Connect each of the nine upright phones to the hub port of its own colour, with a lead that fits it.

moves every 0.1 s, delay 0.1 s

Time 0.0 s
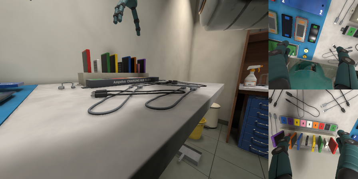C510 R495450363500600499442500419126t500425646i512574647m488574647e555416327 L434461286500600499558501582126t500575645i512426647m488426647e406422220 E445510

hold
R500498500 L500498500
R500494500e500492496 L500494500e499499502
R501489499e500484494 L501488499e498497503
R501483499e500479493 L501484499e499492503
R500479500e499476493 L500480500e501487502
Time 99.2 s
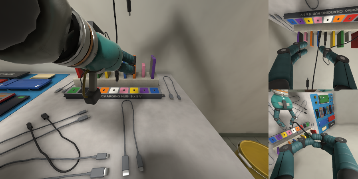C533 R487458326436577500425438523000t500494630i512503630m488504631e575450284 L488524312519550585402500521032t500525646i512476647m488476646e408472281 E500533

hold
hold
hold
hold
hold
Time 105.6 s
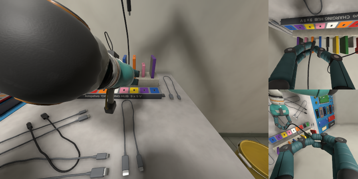C533 R487458326436577500425438523000t500494630i512503630m488504631e575450284 L493534317516549586402497519000t500508644i512490646m488490646e415480282 E500533

R507509501497503499500 L496504508501498496500
R512517501496505499500 L494507515501497492500
R517523501494507498500e519510497 L493510520502497488500
R520526501493509498500e521510495 L491516524502497486500
R522527501493509498500 L490520525502497486500
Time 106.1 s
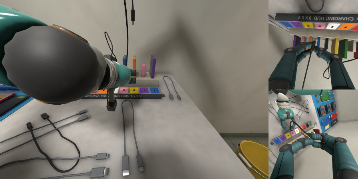C533 R492465326437578500426441532000t500494630i512503630m488504631e580453283 L490537323518546587402508515000t500508644i512490646m488490646e411483280 E500533

R522527501493509498500 L492521522502497489500t500475485i500522489m500521489
R522530501493509498500 L495522516501498493500
R521528501493509498500 L498517510500499496500i500521489e501509498
R521527501493509498500 L499511505t500477486i500520490m500520490
R520526501493508498500 L500505502
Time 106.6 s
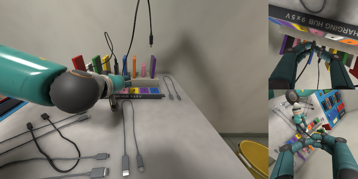C533 R504480327440580501431448551000t500494630i512503630m488504631e591460280 L487548333521541589404525511000t500508644i512490646m488490646e407492276 E500533

R519525500494508498500
R515519500496506498500
R509512500497504498500
R504506501 L500500500
hold
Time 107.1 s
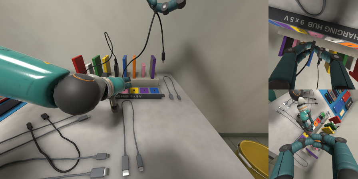C533 R512491327443582500437456564000t500494630i512503630m488504631e597465277 L487549334521541589404525511000t500508644i512490646m488490646e408492276 E500533

R501500500500500500500
hold
hold
hold
hold
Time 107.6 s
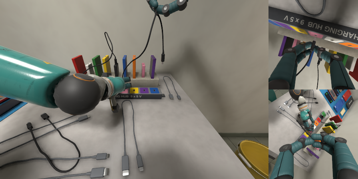C533 R513492327443582500437457565000t500494630i512503630m488504631e598465277 L487549334521541589404525511000t500508644i512490646m488490646e408492276 E500533

L501502501501502499500
L501504501502503499500
L500505501
L500505500
L501505500501500500500
